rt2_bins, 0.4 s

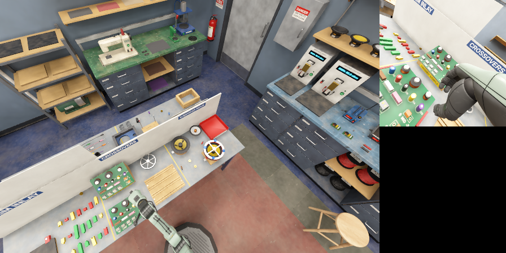R 106 606 1024, 0 14 -99, 0 99 14, 44, tips 19 25 149, 30 88 150, 8 88 150, -13 48 80. Base. Camera 239 248 2249, 42 31 -85, 61 -79 2

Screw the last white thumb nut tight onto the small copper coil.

1 128 128 128 128 128 128 157 128 128 128 128 128 128 128 128 128 128 128 128 128 128 128
